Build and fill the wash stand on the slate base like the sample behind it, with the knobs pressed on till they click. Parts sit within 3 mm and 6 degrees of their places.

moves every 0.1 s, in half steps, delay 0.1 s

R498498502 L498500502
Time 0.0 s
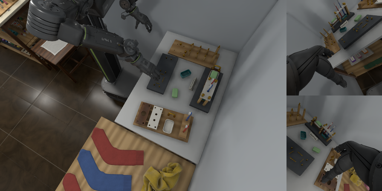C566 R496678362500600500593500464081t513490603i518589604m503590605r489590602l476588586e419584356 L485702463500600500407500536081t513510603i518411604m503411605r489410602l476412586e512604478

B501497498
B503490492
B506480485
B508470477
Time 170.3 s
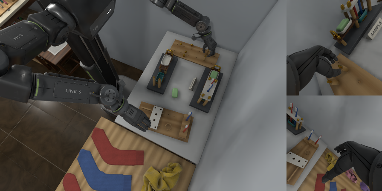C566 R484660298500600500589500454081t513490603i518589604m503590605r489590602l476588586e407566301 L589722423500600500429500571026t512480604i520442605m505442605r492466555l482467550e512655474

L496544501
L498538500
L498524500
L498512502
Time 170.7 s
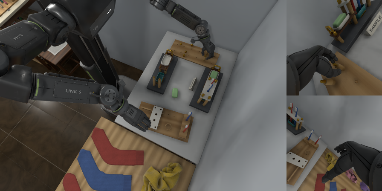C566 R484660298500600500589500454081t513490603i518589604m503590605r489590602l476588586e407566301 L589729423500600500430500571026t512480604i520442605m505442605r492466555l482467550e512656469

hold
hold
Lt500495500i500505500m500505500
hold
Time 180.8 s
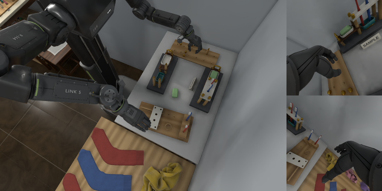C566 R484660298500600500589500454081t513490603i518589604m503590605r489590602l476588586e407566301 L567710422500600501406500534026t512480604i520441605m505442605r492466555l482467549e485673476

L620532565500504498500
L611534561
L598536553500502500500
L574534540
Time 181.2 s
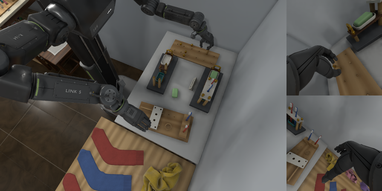C566 R484660298500600500589500454081t513490603i518589604m503590605r489590602l476588586e407566301 L588716432500600500406500535026t512480604i520441605m505442605r492466555l482467550e498667475

L547532527
L523526514
L507518505
L500510502
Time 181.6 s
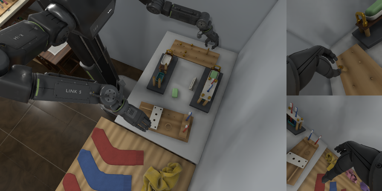C566 R484660298500600500589500454081t513490603i518589604m503590605r489590602l476588586e407566301 L596721436499600500406499535026t512480604i520441605m505442605r492466555l482467550e506661471

hold
hold
hold
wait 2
L496498501500502500500
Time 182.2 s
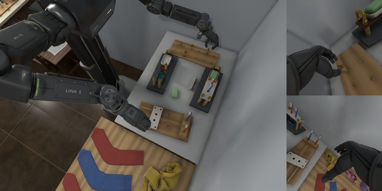C566 R484660298500600500589500454081t513490603i518589604m503590605r489590602l476588586e407566301 L596722436500600500406499535026t512480604i520441605m505442605r492466555l482467550e507661470

hold
L496498501
hold
hold
L496506501
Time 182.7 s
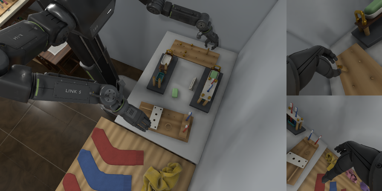C566 R484660298500600500589500454081t513490603i518589604m503590605r489590602l476588586e407566301 L596722436499600500407499536026t512480604i520441605m505442605r492466555l482467550e507661470

L496516501500500498500
L496530501
L498538500
L498538500
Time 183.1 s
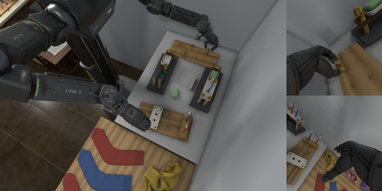C566 R484660298500600500589500454081t513490603i518589604m503590605r489590602l476588586e407566301 L596726436500600500407500536026t512480604i520441605m505442605r492466555l482467550e507661469

L498532500
hold
hold
hold
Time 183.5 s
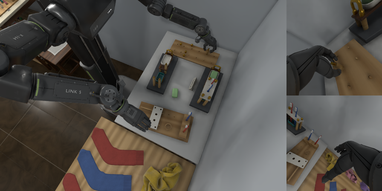C566 R484660298500600500589500454081t513490603i518589604m503590605r489590602l476588586e407566301 L596731436500600500407500536026t512480604i520441605m505442605r492466555l482467550e508660466

Lt500498500i500503500m500503500
L498500500t500496500i500505500m500505500
Li500505500
Lt500496500i500505500m500505500
Lt500497500i500505500m500505500
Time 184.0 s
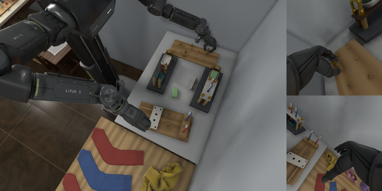C566 R484660298500600500589500454081t513490603i518589604m503590605r489590602l476588586e407566301 L596731436500600500407500536019t513477604i520446605m505446605r492466555l482467550e508660466

Lt500497500i500505500m500505500
Lt500497500i500505500m500505500
Lt500501500i500506500m500501500
Lt500499499i500501499m500501499
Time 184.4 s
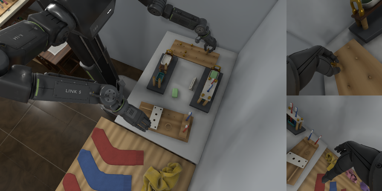C566 R484660298500600500589500454081t513490603i518589604m503590605r489590602l476588586e407566301 L596731436500600500407500536012t513475604i520451606m505451606r492466555l482467550e508660466

Lt501493498i499502498m500503498l500500499
Lt501489497i499502498m500504498r500500497l500500498
Lt501491498i499503499
Li499504499l501500498
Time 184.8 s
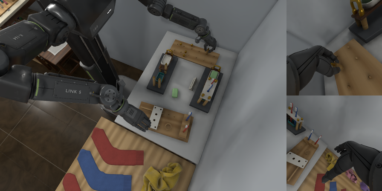C566 R484660298500600500589500454081t513490603i518589604m503590605r489590602l476588586e407566301 L596731436500600500407500536010t513474604i520452605m505451605r492466554l482467549e508660466

Lr500500498l501500498
Lr500500498
Lr500500498l500500498
hold
Lr500500498l500500498
hold
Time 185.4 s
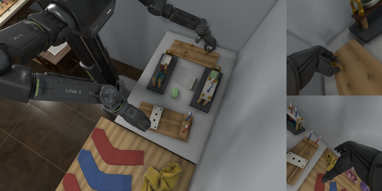C566 R484660298500600500589500454081t513490603i518589604m503590605r489590602l476588586e407566301 L596731436500600500407500536010t513474604i520452605m505451605r492466550l482467545e508660466

L496494503
L496490503r500499499l500499499
L498482502
L498474502
L496456501
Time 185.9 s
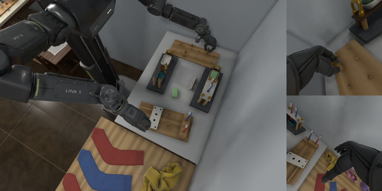C566 R484660298500600500589500454081t513490603i518589604m503590605r489590602l476588586e407566301 L596730436500600500407500536010t513474604i520452605m505451605r492465548l482466544e508661467

L492432499500504500500t500493498r499499499l500499500
L483406493500508500500
L465388487500514500500t500491498
L444380481500518500500t500490497i499505498m500505498l500500499
